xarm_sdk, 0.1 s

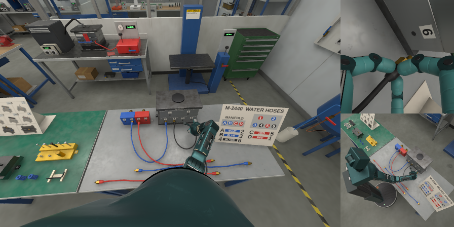R 616 -57 67, 68 12 -72, 56 -73 40, 13, tips 0 -12 136, 8 5 132, -19 11 136. Base. Camera 104 17 819, 61 14 -78, 22 -98 0
arm.set_servo_cartesian([616.2, -57.0, 66.7, 151.4, -34.3, 54.4])
arm.set_gripper_position(73)
arm.move_thumb(0.0, -12.1, 136.4)
arm.move_index(8.3, 4.8, 132.4)
arm.move_middle(-19.3, 11.2, 135.9)
base.move(0.0, 0.0, 0.0)

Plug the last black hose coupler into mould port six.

arm.set_servo_cartesian([628.9, -39.1, 57.9, 148.8, -35.0, 61.4])
arm.set_gripper_position(0)
arm.move_thumb(0.0, -3.4, 129.8)
arm.move_index(9.3, 5.8, 134.4)
arm.move_middle(-7.3, 0.2, 126.8)
